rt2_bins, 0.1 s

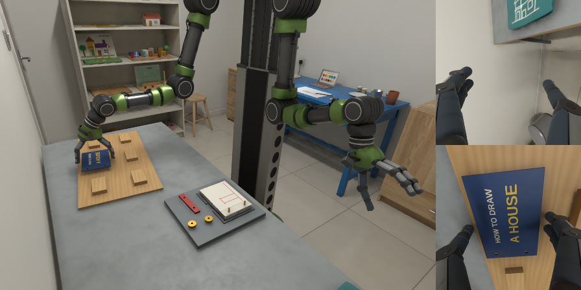R 601 -331 39, 0 0 -100, -92 38 0, 121, tips 0 -70 145, 12 68 147, -12 68 146. L 269 663 199, 33 74 -58, -24 -53 -81, 120, tips 0 69 146, 12 -68 147, -12 -68 147. Base. Camera 957 701 611, -65 -60 -46, -69 73 2

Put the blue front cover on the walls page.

0 128 128 128 128 128 128 12 128 128 128 128 128 128 128 128 128 128 128 128 128 128 128 12 128 128 128 128 128 128 128 128 128 128 128 128
